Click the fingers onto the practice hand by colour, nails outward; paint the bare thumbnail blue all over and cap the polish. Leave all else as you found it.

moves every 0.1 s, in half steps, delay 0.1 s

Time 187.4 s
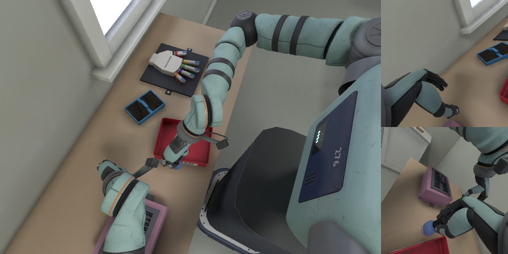C564 R494650286500600500420501440009t512526605i521548606m505548605e540604367 L455646277507599514589500455046t513490605i517431606m503431605e487605186

R494534458 L453488438481502511500
R497544480 L471490459486500507500
R500540494 L484492478
R502528499
R502514499 L502498499498500501500
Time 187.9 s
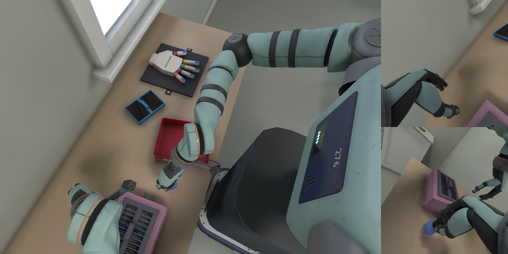C564 R492661278500600500420500439009t512526605i521548606m505548605e540611360 L445645264501600501589500455046t513490605i517431606m503431605e487599182

hold
hold
hold
hold
R503496503 L503496503
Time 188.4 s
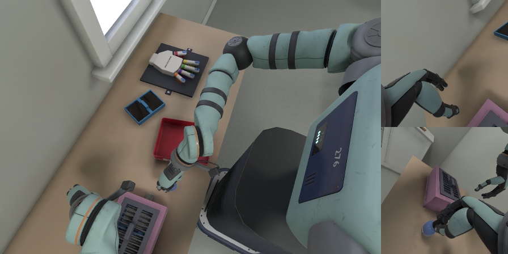C564 R492662277500600500420500439009t512526605i521548606m505548605e540612360 L445645264500600500589500455046t513490605i517431606m503431605e487599182

R504496505 L506496504
L506496504
R503498503
hold
Rt504517495
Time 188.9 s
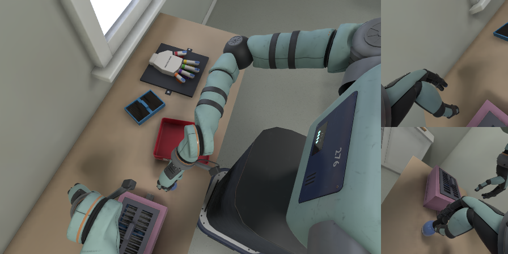C564 R492662278500600500420500439009t512526605i521548606m505548605e540612360 L445645265500600500589500455046t513490605i517431606m503431605e487599183

hold
R503500501
R502506499
R502510499498500501500
R502512499
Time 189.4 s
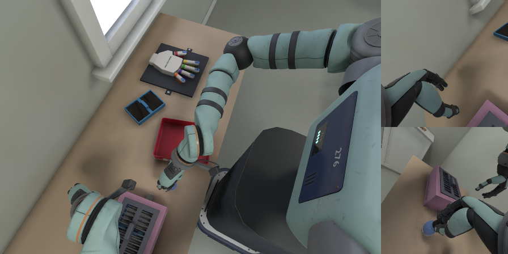C564 R492663278500600499420500440009t513526605i521548606m505548605e541613360 L445645265500600500589500455046t513490605i517431606m503431605e487599183

R503512501
R503508501
hold
hold
Rt502512496i498492497m500496498 L503498501
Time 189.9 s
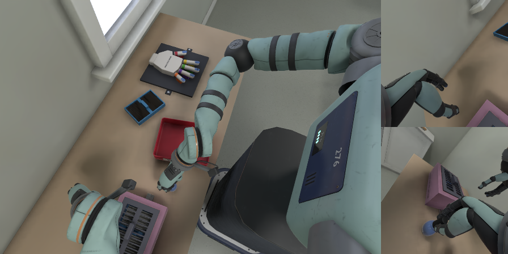C564 R492666278500600499420499439009t513526605i521548606m505548605e541614360 L445645265500600500589500455046t513490605i517431606m503431605e487599183

Rt501503499i499498499m500499499
Rt500499500i500501500m500501500
Rt500499500i500502500m500502500
Rt500499500i500502500m500502500
Rt500498500i500503500m500503500
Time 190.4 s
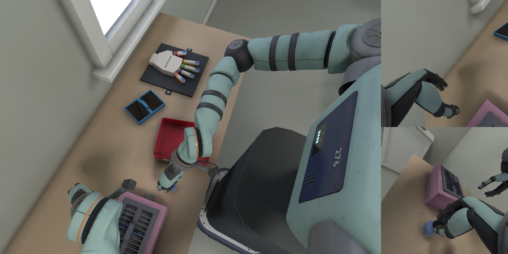C564 R492666278500600499420499439013t513524605i520550606m506549605e541614360 L445645265501600500589500455046t513490605i517431606m503431605e487599183

Rt500494499i500508499m500507500
Rt500492499i500510499m500509500
Rt500496499i500507499
Rt500499500
Rt500502500
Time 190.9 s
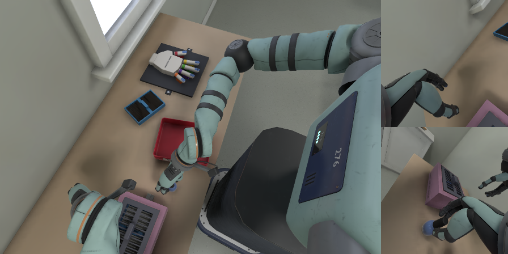C564 R492666278500600499420499439029t513518604i520559605m506558605e541615360 L445645265501600500589500455046t513490605i517431606m503431605e487599183

hold
hold
hold
R503496501
R503490501
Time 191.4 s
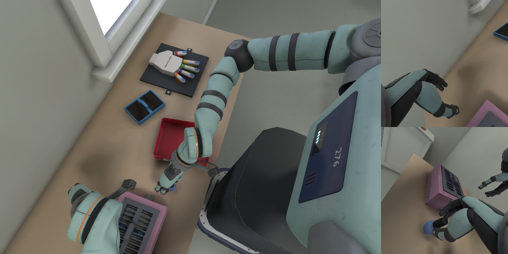C564 R492666278500600499420499439027t513520604i520559605m506559605e541615360 L445645265500600500589500455046t513490605i517431606m503431605e487599183

R503480501
R504468501
R504456499
R502446499
R503444501
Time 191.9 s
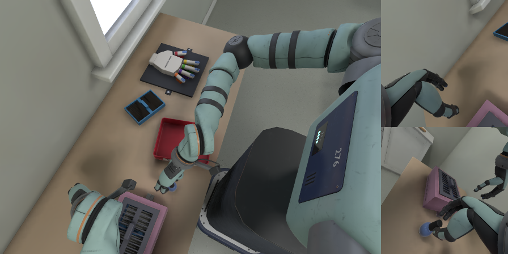C564 R492658278500600499420499440027t513520604i520559605m506559605e539610361 L445645265500600500589500455046t513490605i517431606m503431605e487599183

R503454501
R503468501
R503482501
hold
hold
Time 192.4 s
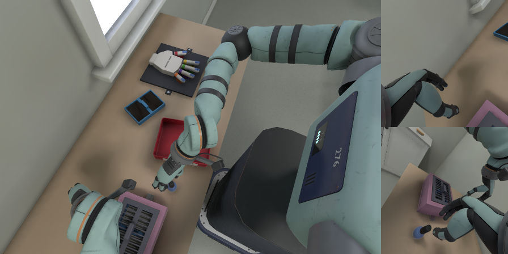C564 R492650278500600499420499439027t513520604i520559605m506559605e537605362 L445645265500600500589500455046t513490605i517431606m503431605e487599183

hold
hold
hold
hold
hold
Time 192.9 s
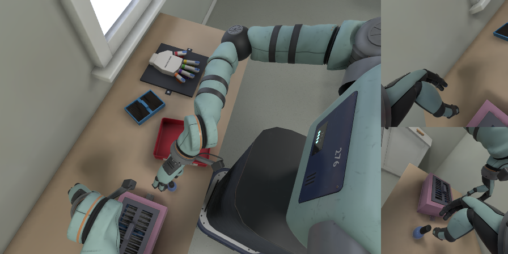C564 R492650278500600499420499439027t513520604i520559605m506559605e537605362 L445645265500600500589500455046t513490605i517431606m503431605e487599183

hold
hold
hold
hold
hold
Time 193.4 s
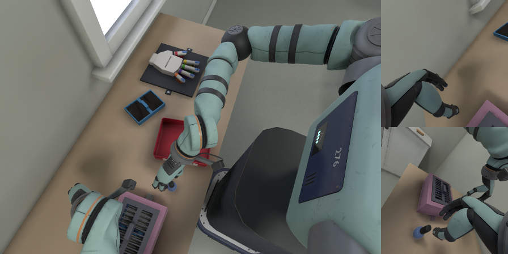C564 R492650278500600499420499439027t513520604i520559605m506559605e537605362 L445645265500600500589500455046t513490605i517431606m503431605e487599183

hold
hold
hold
hold
hold
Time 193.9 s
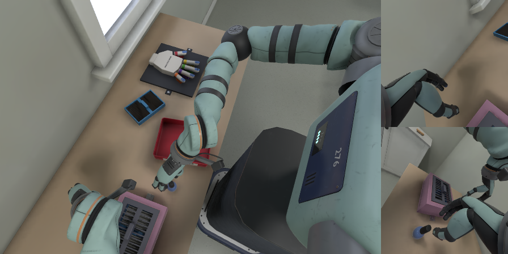C564 R492650278500600499420499439027t513520604i520559605m506559605e537605362 L445645265500600500589500455046t513490605i517431606m503431605e487599183

done
